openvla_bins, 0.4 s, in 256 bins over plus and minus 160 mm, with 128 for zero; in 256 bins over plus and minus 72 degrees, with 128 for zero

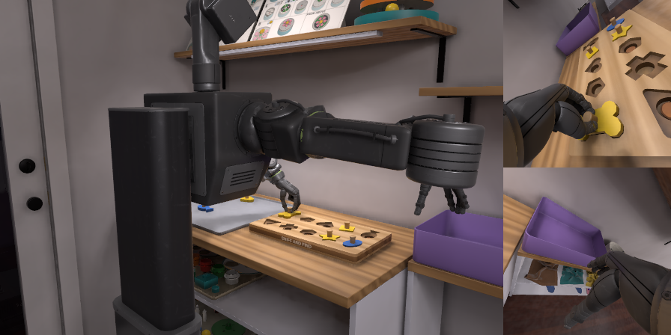R 429 98 915, 1 98 18, 97 -5 23, 81, tips 13 -10 103, 18 89 104, 3 90 105, -11 90 102, -24 88 86. L 145 160 1499, 1 98 18, -95 -5 32, 9, tips 13 -28 104, 20 -50 105, 5 -49 105, -9 -36 47, -18 -35 43. Base. Camera 480, -1 -98 -18

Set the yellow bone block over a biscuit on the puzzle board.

128 128 128 128 128 128 255 128 128 128 128 128 128 128 128 128 128 128 128 128 128 128 128 131 128 128 128 128 35 127 138 130 129 122 130 128 124 129 128 128 128 128 128 128 128 128 128
